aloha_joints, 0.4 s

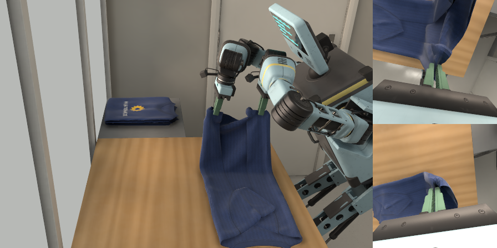R joints 146 -1 -90 70 -79 94 -108, 545 61 234, 20 -1 -98, -1 -100 0, 4. L joints 144 25 -75 120 111 -102 98, 371 66 234, 14 1 -99, -1 -100 -2, 7. Torso joints 320. Base. Camera 803 1427 874, -9 -89 -45, -100 9 3
[2.515, 0.431, -1.316, 2.087, 1.939, -1.775, 1.704, 0.06, 2.551, -0.016, -1.568, 1.214, -1.379, 1.648, -1.893, 0.04, 0.320, 0.000, 0.000, 0.000]

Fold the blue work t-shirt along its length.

[2.514, 0.436, -1.315, 2.090, 1.939, -1.775, 1.703, 0.07, 2.551, -0.022, -1.569, 1.208, -1.380, 1.650, -1.893, 0.02, 0.320, 0.001, 0.042, 0.000]
